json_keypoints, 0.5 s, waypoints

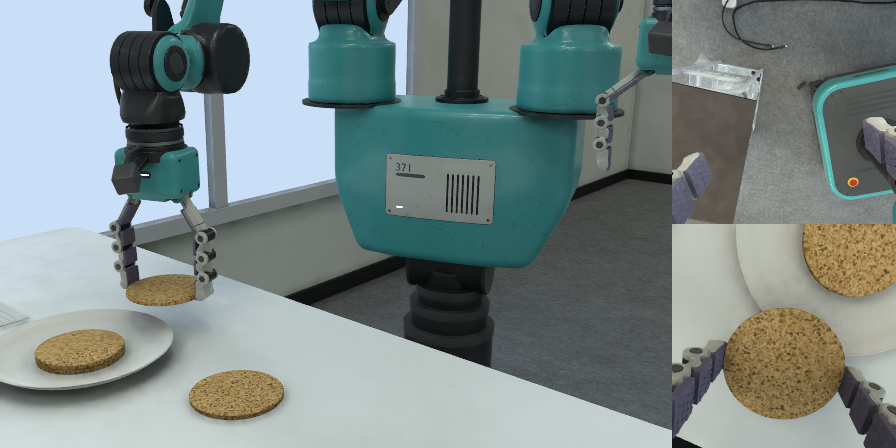R 553 -206 60, -1 0 -100, 0 -100 0, 91. L 373 324 200, 0 0 -100, 0 -100 0, 116. Camera 1246 304 363, -89 -37 -27, -39 92 0
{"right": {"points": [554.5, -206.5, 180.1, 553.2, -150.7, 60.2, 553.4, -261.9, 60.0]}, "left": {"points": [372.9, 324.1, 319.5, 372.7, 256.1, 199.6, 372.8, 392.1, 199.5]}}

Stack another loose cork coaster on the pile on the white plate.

{"right": {"points": [654.5, -242.8, 172.2, 654.2, -192.3, 52.2, 654.4, -293.2, 52.2]}, "left": {"points": [373.3, 323.9, 319.5, 373.2, 256.0, 199.5, 373.3, 392.0, 199.5]}}
